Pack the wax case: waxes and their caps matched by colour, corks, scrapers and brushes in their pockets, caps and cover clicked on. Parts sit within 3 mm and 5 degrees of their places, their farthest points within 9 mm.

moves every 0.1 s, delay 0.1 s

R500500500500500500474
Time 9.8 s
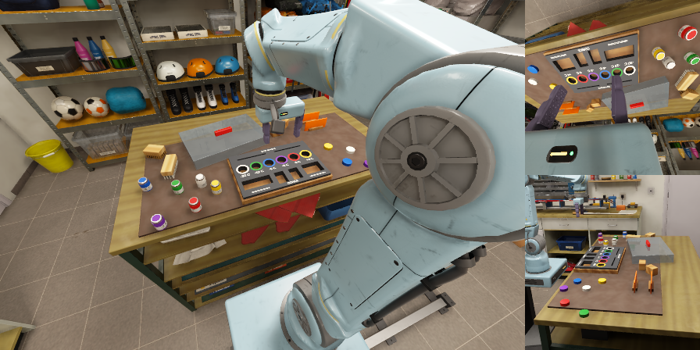C545 R504572355500600499406500465072e534517278

R496503501
R489507503
R477515506
R466523509
R459527510
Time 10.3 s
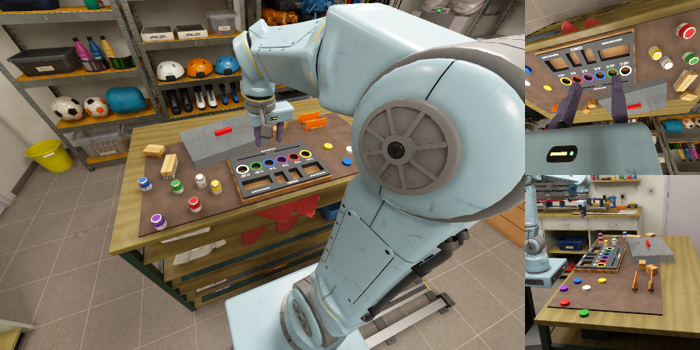C545 R494579357501600499406500465046e531518284

R457528511
R456528511
R455529511
R456528511
R456529511
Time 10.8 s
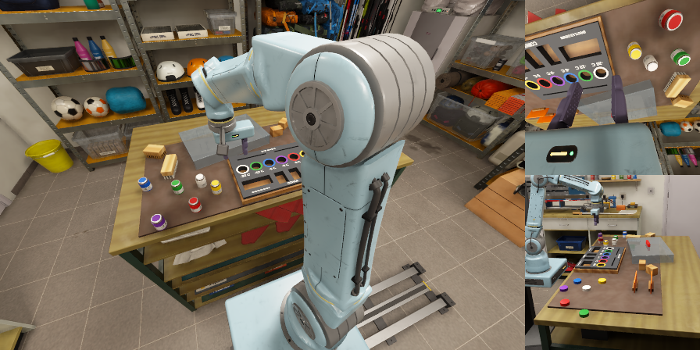C545 R470594363501600499406500465046e518521300

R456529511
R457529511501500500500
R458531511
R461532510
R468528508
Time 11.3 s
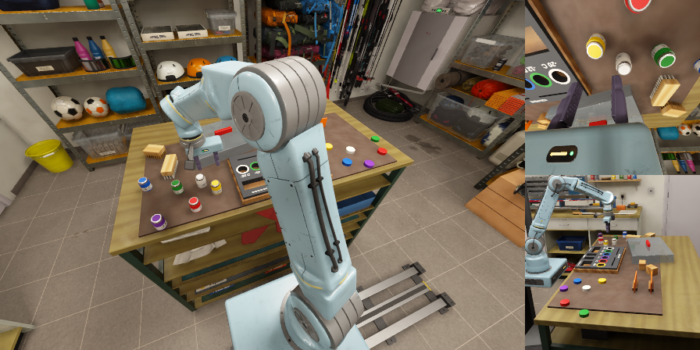C545 R447611368501600500406501465046e502530315

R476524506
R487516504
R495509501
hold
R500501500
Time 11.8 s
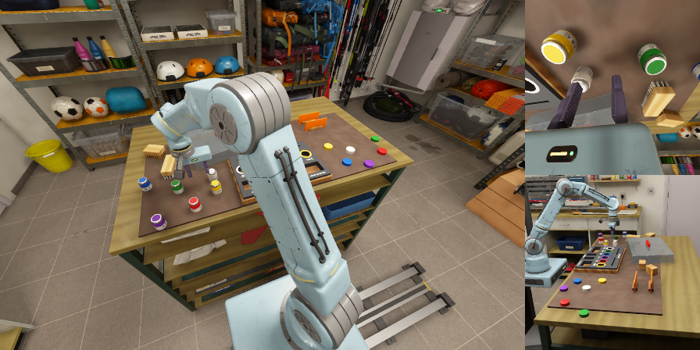C545 R440620370501600500406501465046e496535320

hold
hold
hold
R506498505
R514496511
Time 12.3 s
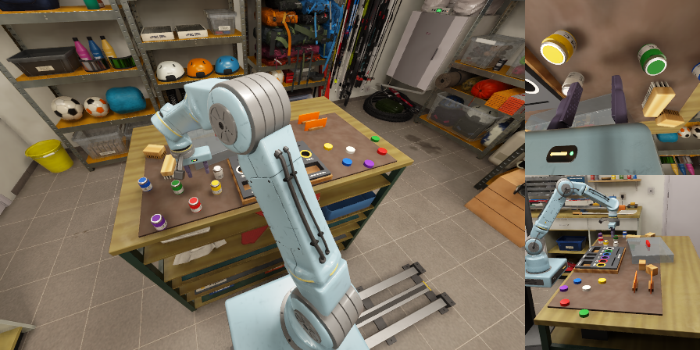C545 R441619371501600500406501465046e497535320

R523495518
R528497522
R526501520
R518504514
R509505507
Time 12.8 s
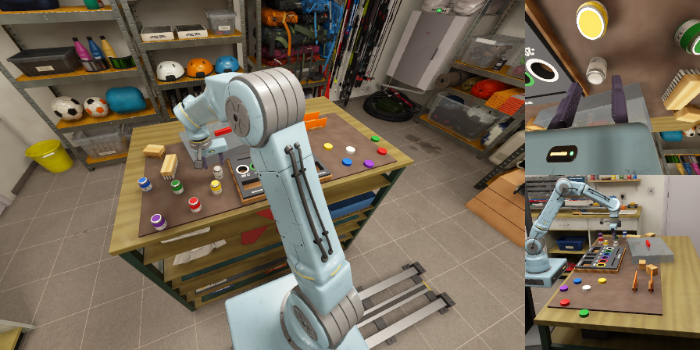C545 R453619380500600500406500465046e502534323

R504504503
hold
hold
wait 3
R499507502
R498514504
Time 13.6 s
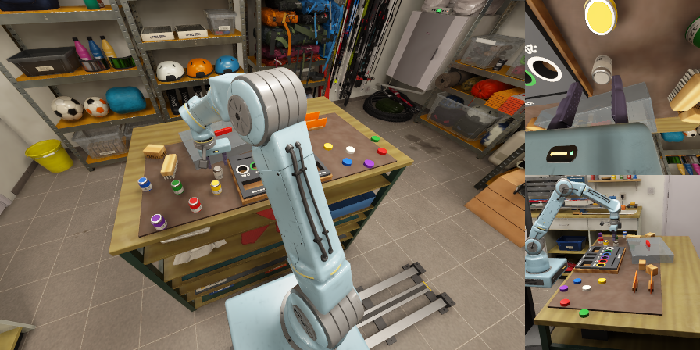C545 R454620381500600500406500465046e502535324

R499518505
R500517503
R501513501500500501500
R500507500
R500502500
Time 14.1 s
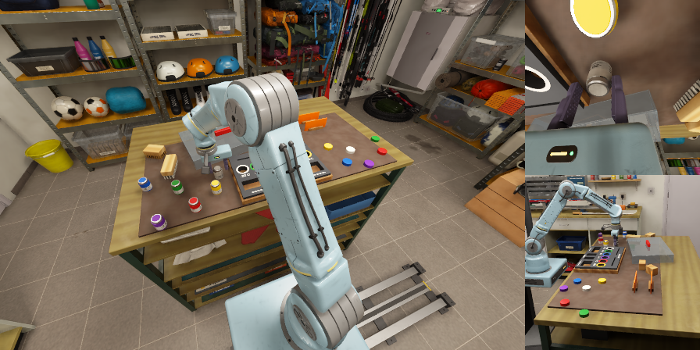C545 R454628383500600500406500465046e500537327

hold
R500500500500500500485
hold
hold
hold
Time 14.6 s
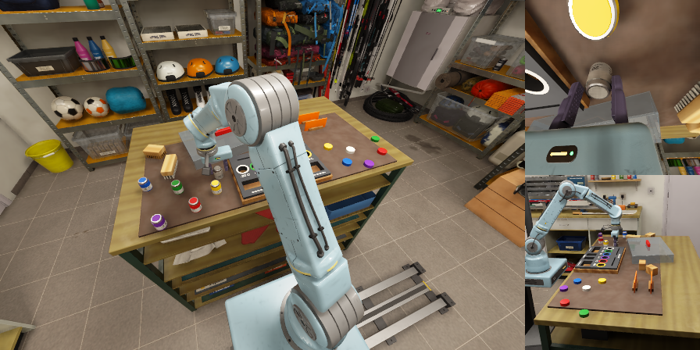C545 R454629383500600500406500465034e500537328

R500499500
R501492500
R503484500500500500497
R516476501
R530474503
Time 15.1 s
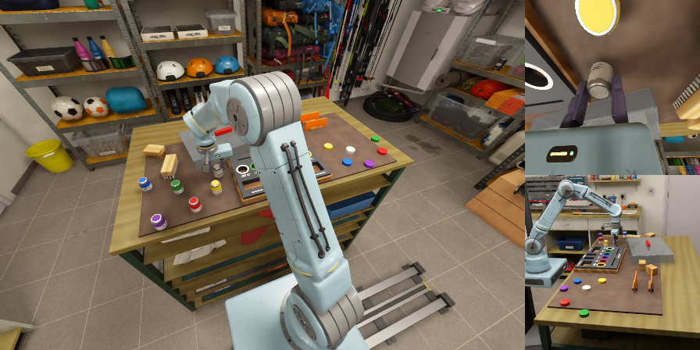C545 R455624383500600500406500465033e503535325

R541481504
R542492504
R535501503
R524505502
R513506501
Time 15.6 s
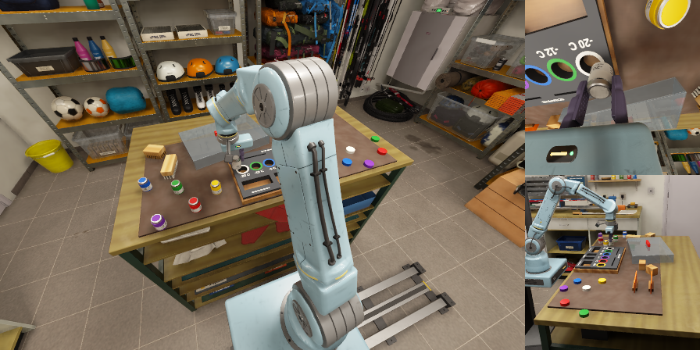C545 R475618385499600500406499465033e513530322

R505504500
R501502500
hold
hold
hold
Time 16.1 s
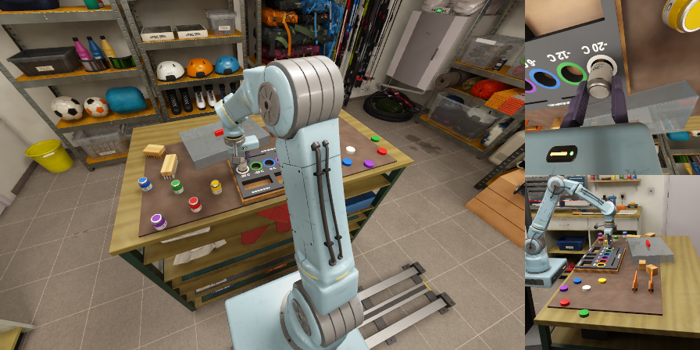C545 R477619385500600500406500465033e513530322

hold
R500501500
R500502501
R500503501
R500504500
R500505500
R500505500
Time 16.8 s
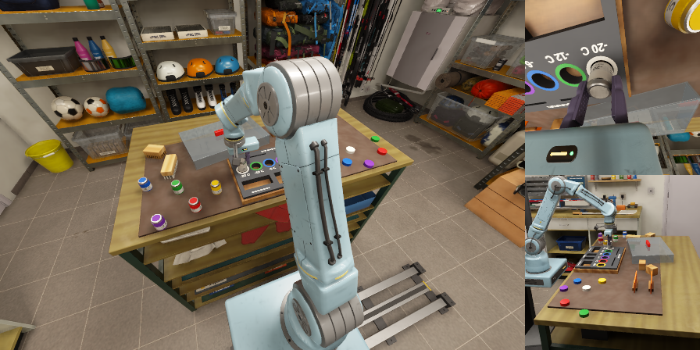C545 R477621385500600500406500465033e513530323

R500505500
R500505500
R500505500
R500505500
R500505500
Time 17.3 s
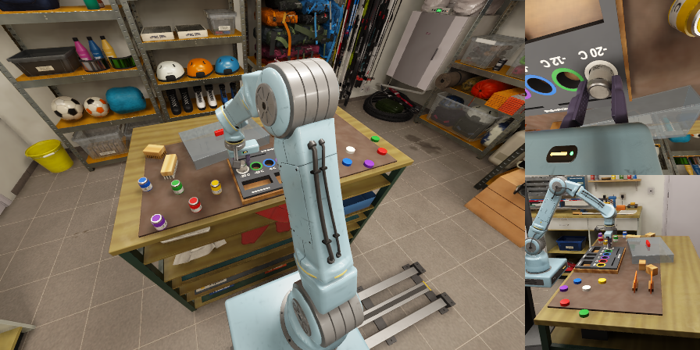C545 R477624385500600500406500465033e513531324

R500505500
R500505500
R500505500
R500504500
hold
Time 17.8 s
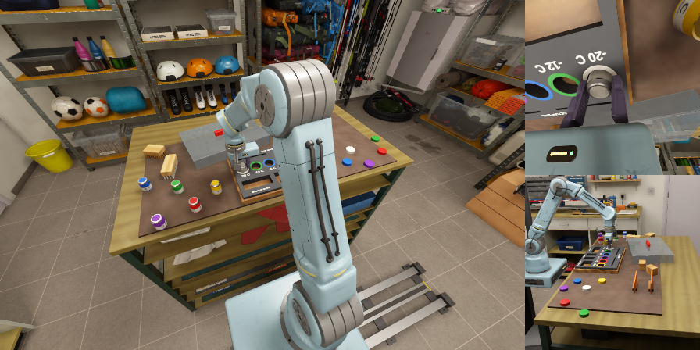C545 R477626385500600500406500465033e512531325

hold
R500500500
hold
hold
hold
R500500500500500500506
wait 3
R500497500
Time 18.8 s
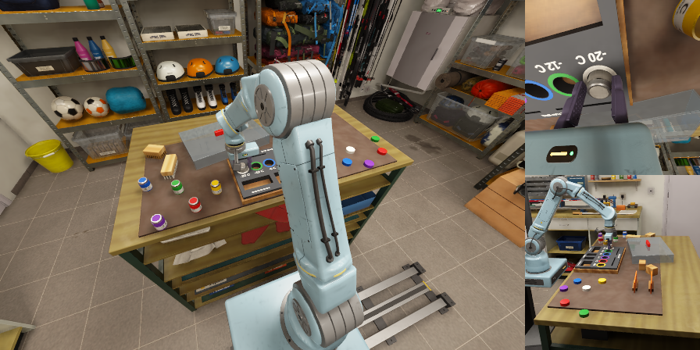C545 R477627385500600500406500465039e512531325

R499490500
R494484497
R481482492
R468483487500500500507
R458489483
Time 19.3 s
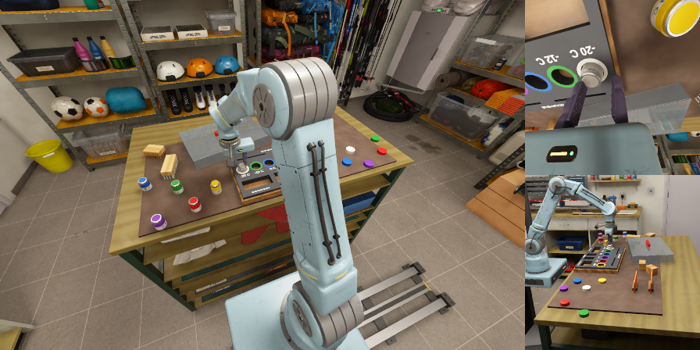C545 R469619382500600500406500465041e510530321

R452493480
R450497480
R450498480
R449498480
R450499480
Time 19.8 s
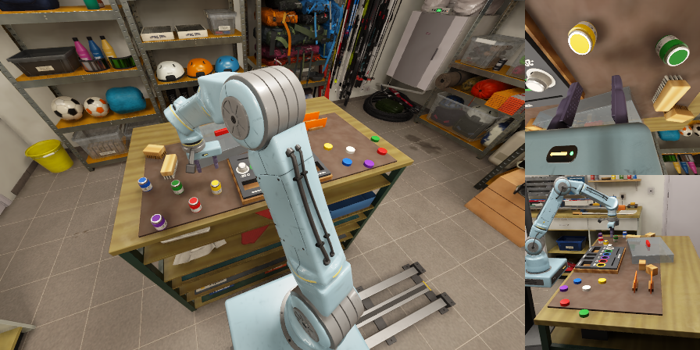C545 R442616371500600500406500465046e498533319

R451502480
R457505482
R467507486500500500500
R478508491
R489506496
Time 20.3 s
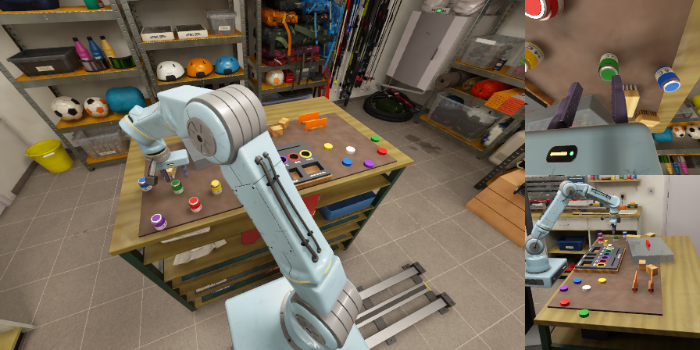C545 R422619362500600500406500465046e486539319

R496503499
hold
R500501500
hold
hold
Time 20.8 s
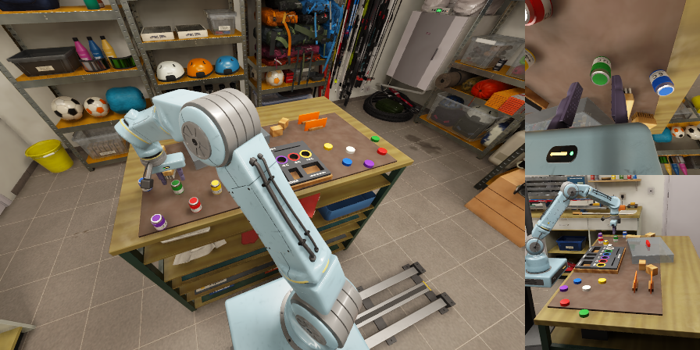C545 R421620362500600500406500465046e485540319

hold
R500506503
R500513506
R501518506
R502518504
R501514502
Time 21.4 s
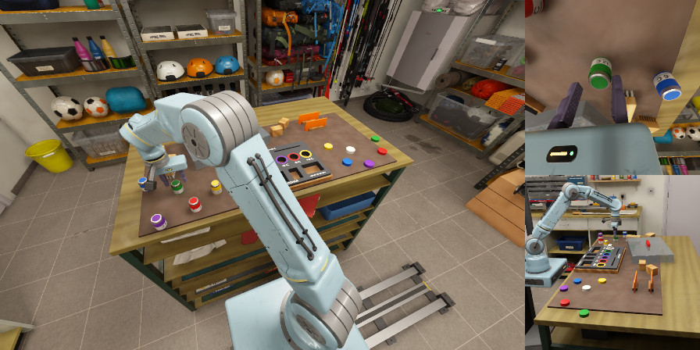C545 R421626364500600500406500465046e483542321

R500507501
hold
R500501500
R500501500500500500485
R500500500
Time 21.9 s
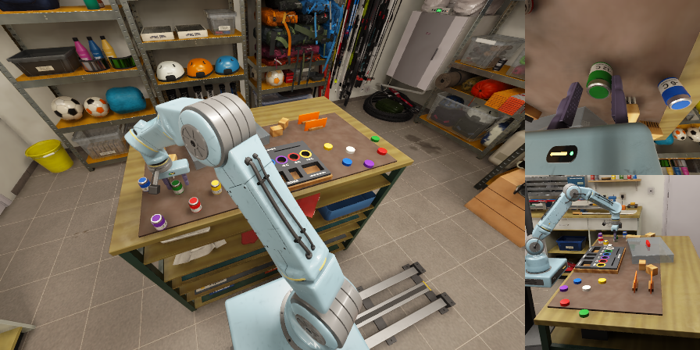C545 R421629364500600500406500465046e483543322

hold
hold
R500498500
R502491500
R506483502500500500497
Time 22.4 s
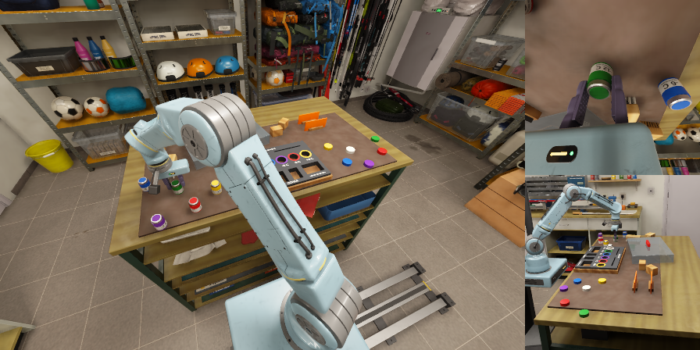C545 R421628364500600500406500465033e483542322

R521478508
R536477513
R546479516
R549484517
R550489519
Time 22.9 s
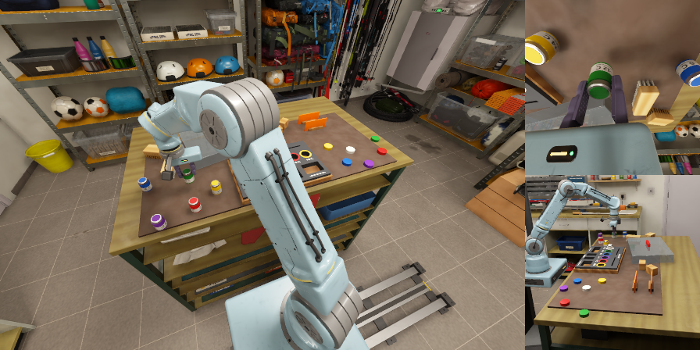C545 R438617370500600500406500465033e497534320

R550491519
R551491519
R552491518
R550494518
R550497519
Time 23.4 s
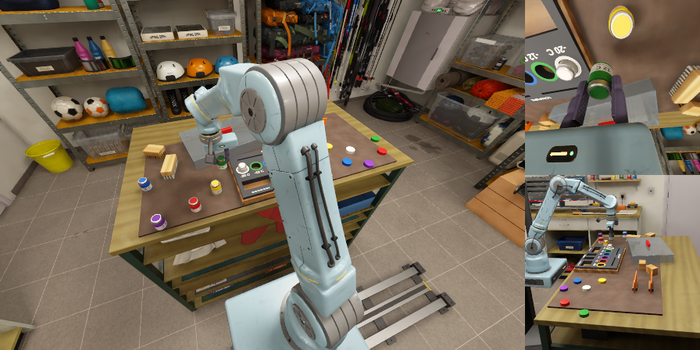C545 R466612381500600500406500465033e511529319

R548503518
R545510516
R532515512
R521518508500500499500
R510513503
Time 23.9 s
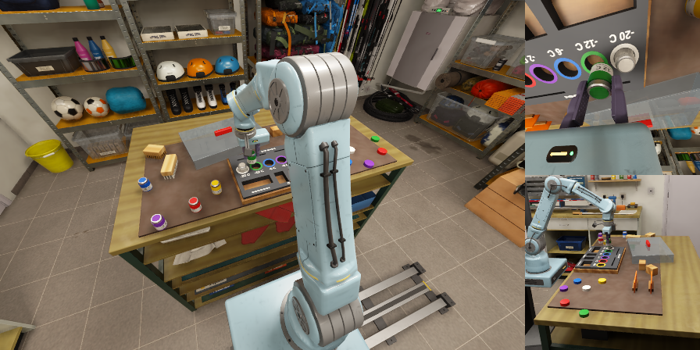C545 R488616389500600500406500465033e518529322

R503507501
hold
hold
hold
hold
hold
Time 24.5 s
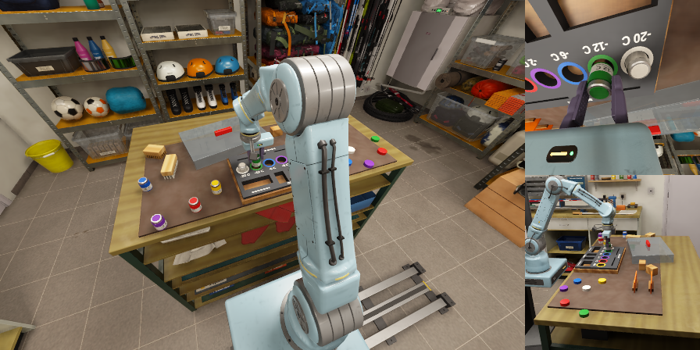C545 R490619390500600500406500465033e518529323

R500501500
R499502500
R499503500
R500504500
R500505500
R500505500
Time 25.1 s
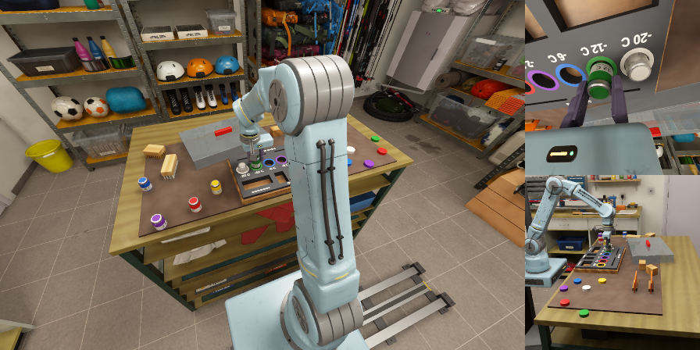C545 R490621390500600500406500465033e517530324

R500505500
R500505500
R500505500
R500505500
R500505500
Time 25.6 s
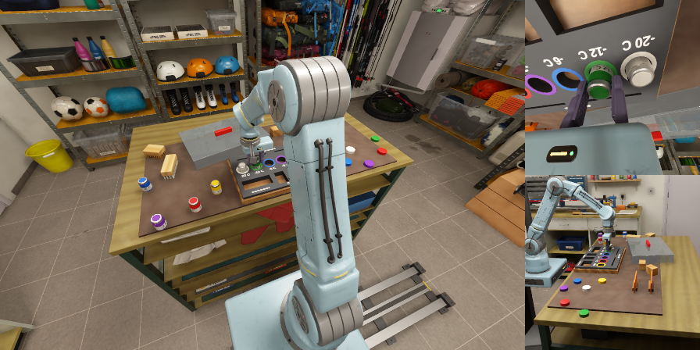C545 R490624390500600500406500465033e517530325

R500505500
R500505500
R500505500
R500504500
hold
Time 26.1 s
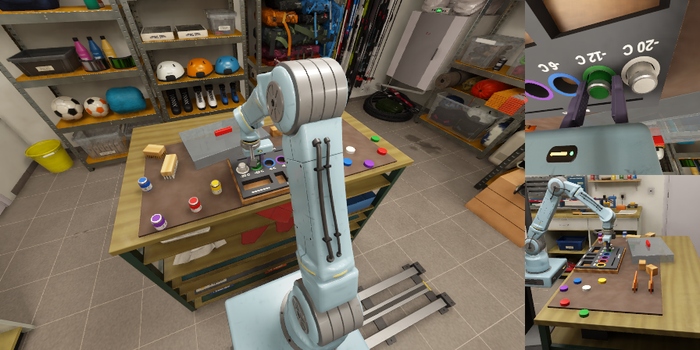C545 R490627390500600500406500465033e516531326

hold
R500501500499500500506
hold
R500501500500500500500
hold
R500495500
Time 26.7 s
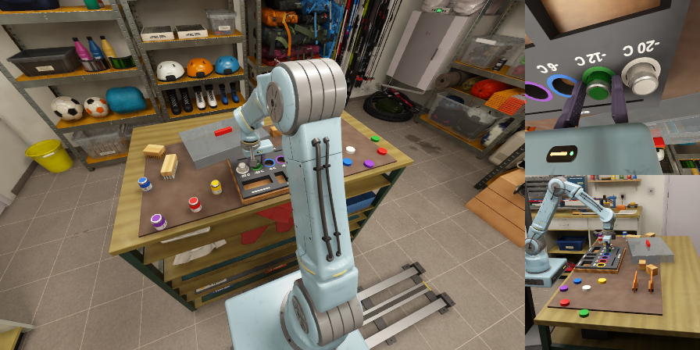C545 R490627390500600499406500465039e516531326

R499487500
R491481497500498500500
R477481493500495500500
R463485490500492500507
R453491488500489500500
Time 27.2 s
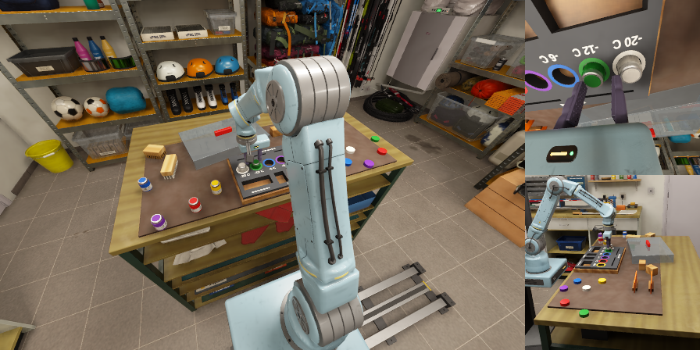C545 R483619388500600499408500460039e514530322

R449496486500488500500
R448498486500487500500
R447498485500487500500
R447498486500487500500
R448499486500488500500
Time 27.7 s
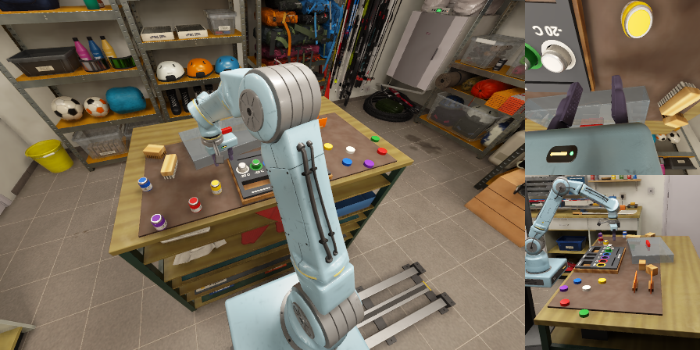C545 R455617380501600500420500440046e503534323

R447499486500488501500
R447498485500487501500
R448498486500487500500
R448499486500488500500
R447500485500488500500
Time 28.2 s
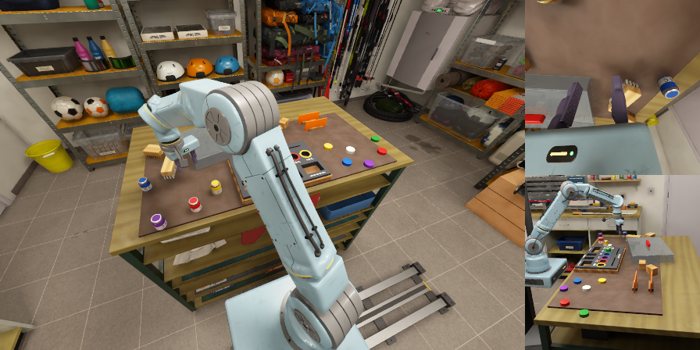C545 R425616372501600500437500422046e487542325

R448501486500488500500
R449503486500488501500
R456506488500489501500
R467508491500492500500
R478509494500495500500
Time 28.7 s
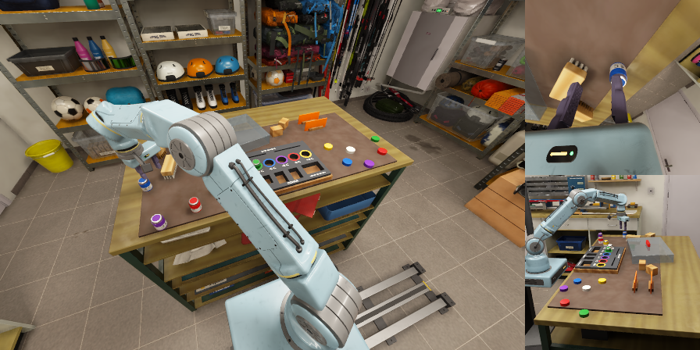C545 R399618364500600500456500410046e469557326

R490506497
R497502499500499501500
hold
hold
hold
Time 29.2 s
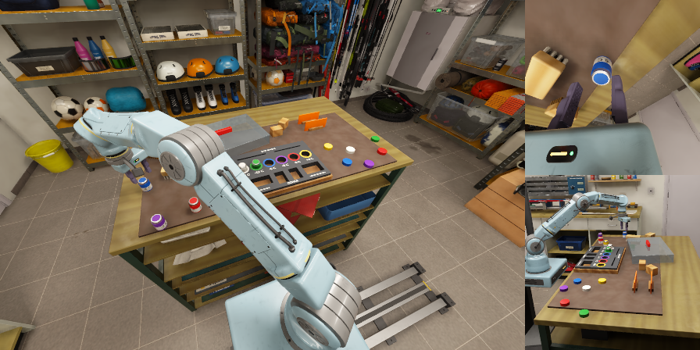C545 R395620363500600500459500409046e467559326

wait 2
R498507502
R495514504
R495519504
R498519503
R500513502
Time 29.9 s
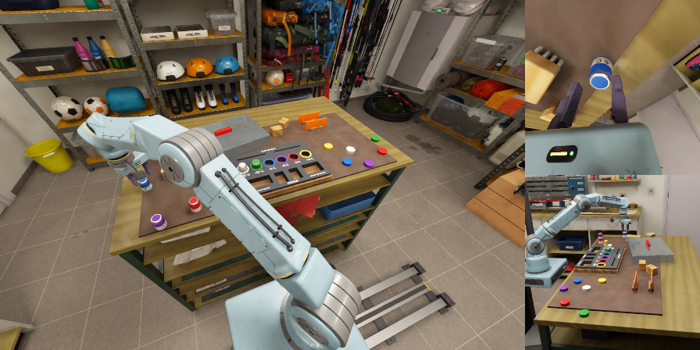C545 R393626365500600500459500409046e465563328

R500507501
R500503500
hold
hold
R500499500500500500485
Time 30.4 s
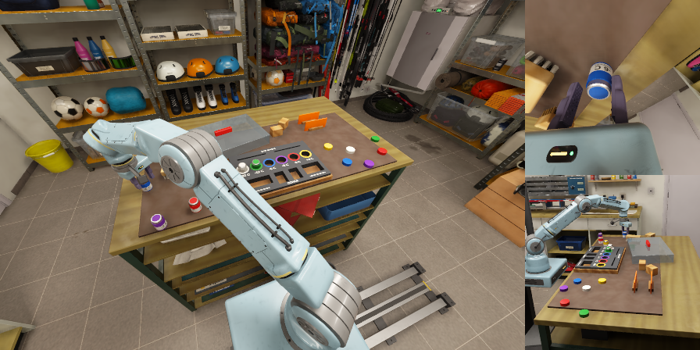C545 R393629365500600500459500409046e465563328

hold
R500500500
hold
R501499500
R501493500500501500497
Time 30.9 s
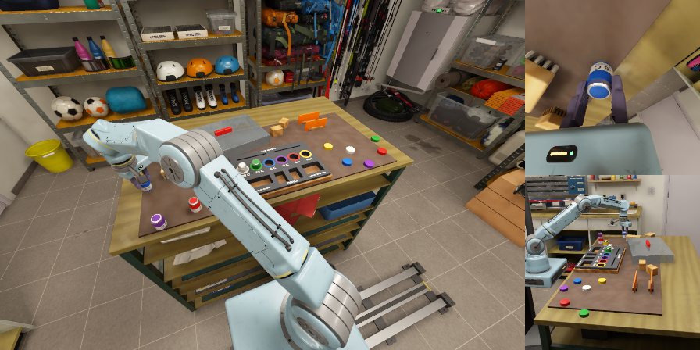C545 R393629365500600500459500409033e465563328

R505485501
R519479505500504500500
R534477510500507500500
R545481512500509500500
R547488512500510500500
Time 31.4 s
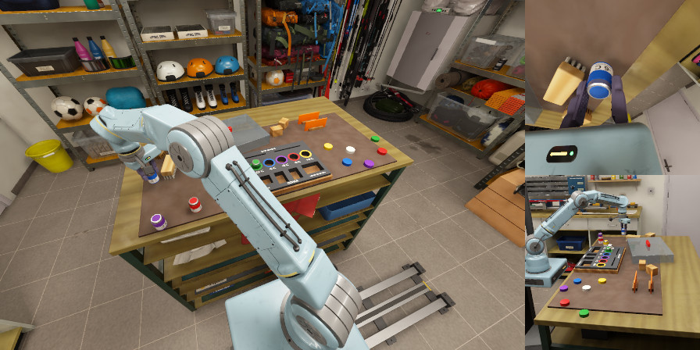C545 R407619369500600500450500413033e476552327

R549491513500510500500
R551493513500510499500
R549494513500510499500
R549494513500510500500
R550494513500510500500
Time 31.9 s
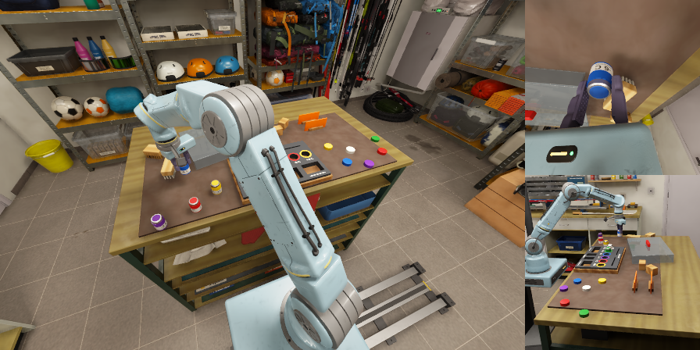C545 R434615376500600500434500425033e494538325

R549494513500510500500
R549495514500510499500
R550495513500510499500
R549495513500510500500
R550494513500511500500
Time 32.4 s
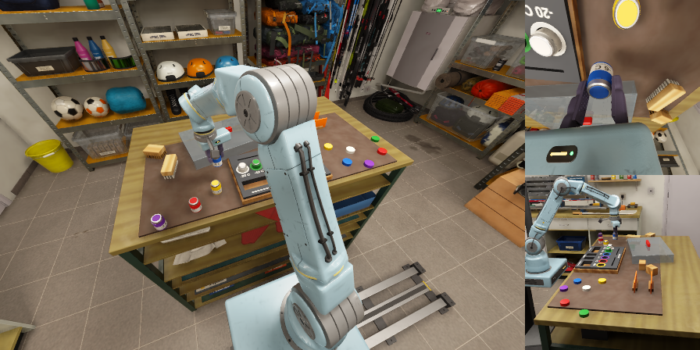C545 R461612383500600500421500439033e508531322

R550495513500510500500
R550496513500510500500
R550497513500510500500
R548501513499510499500
R544507512500509499500
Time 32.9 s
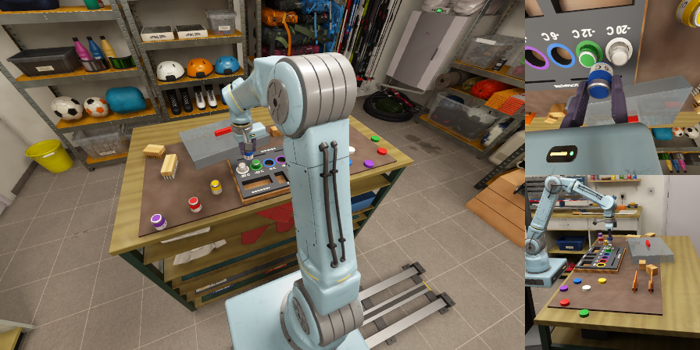C545 R489611391500600500410500456033e518528321

R540514511500508500500
R529517507500506500500e511503509
R518518505500504500500
R508512502500502500500
R502506501
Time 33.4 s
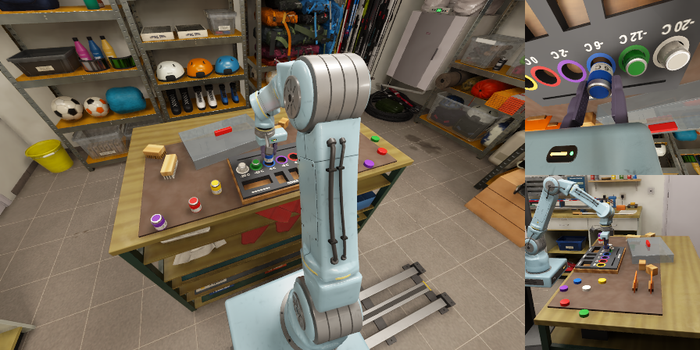C545 R503619395500600500406500465033e523529324

hold
hold
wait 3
R500501500
R500502501
R500504501
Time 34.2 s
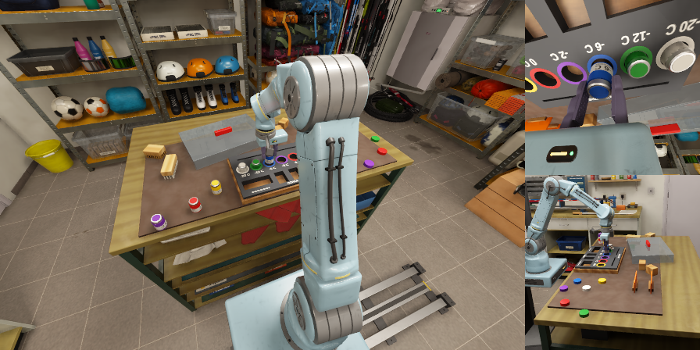C545 R503619395500600500406500465033e523530325

R500505501
R500505500
R500505500
R500505500
R500505500
